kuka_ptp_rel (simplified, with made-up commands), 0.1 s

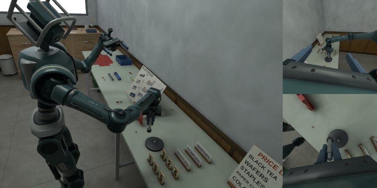R joints 65 41 -68 80 71 -90 -30, 535 -253 965, 1 2 -100, 91 -42 0, 17. L joints 47 32 -9 113 -78 76 -36, 443 97 1312, 19 -96 -18, -96 -15 -25, 110. Torso joints 494. Base. Camera 90 -999 1658, 38 78 -50, 91 -40 7

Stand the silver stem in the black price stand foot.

R: PTP_REL {A1 0.17, A2 0.27, A3 -0.05, A4 -1.82, A5 0.20, A6 0.66, A7 -5.41}
R: GRIP(0.4)
L: PTP_REL {A1 0.01, A2 0.00, A3 0.00, A4 0.05, A5 -0.01, A6 -0.01, A7 0.05}
